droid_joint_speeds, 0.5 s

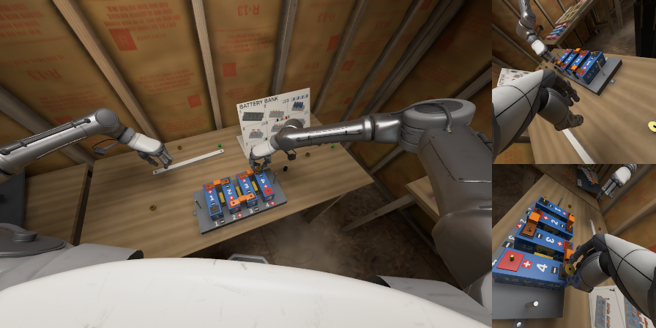R joints 73 40 -96 102 93 -30 -30, 555 -15 128, 1 -1 -100, -12 99 -1, 8, tips 16 37 133, 28 71 137, 6 52 128, -11 47 60. L joints 20 78 -32 109 110 -65 -67, 486 401 193, 0 0 -100, -3 100 0, 28, tips 15 -28 135, 26 -73 135, 6 -72 135, -11 -43 71. Torso joints 924. Base. Head 5 55. Camera 130 8 761, 57 5 -82, 9 -100 0

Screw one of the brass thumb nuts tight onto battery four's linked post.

[-0.87, -0.06, 0.68, 0.29, -2.07, -0.88, 2.35, 0.93, 0.000, 0.001, -0.001, -0.001, -0.001, 0.001, 0.000, 0.000, 0.000, 0.000, -0.002, 0.005, 0.00, -0.01, 0.00, -0.01, 0.00, 0.00, -0.01, 0.72, 0.000, 0.000, 0.000, 0.000, 0.000, 0.000, 0.000, 0.000, 0.000, 0.000, 0.000, 0.000, 0.002, 0.000, 0.000, 0.000, 0.00, 0.00]
